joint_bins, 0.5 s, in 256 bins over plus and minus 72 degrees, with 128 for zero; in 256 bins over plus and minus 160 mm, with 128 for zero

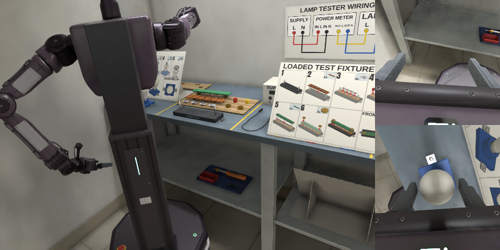R joints 99 25 -109 107 -64 -8 -41, 468 -30 900, 21 13 -97, 52 -85 0, 73. L joints -49 50 -44 90 33 33 -156, 130 222 652, 71 -52 -47, -59 -81 0, 110. Torso joints 720. Base. Camera -1088 -148 1347, 90 -7 -42, -13 -98 -12

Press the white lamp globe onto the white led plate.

135 134 134 139 121 133 134 168 128 128 128 128 128 128 128 255 128 128 128 128
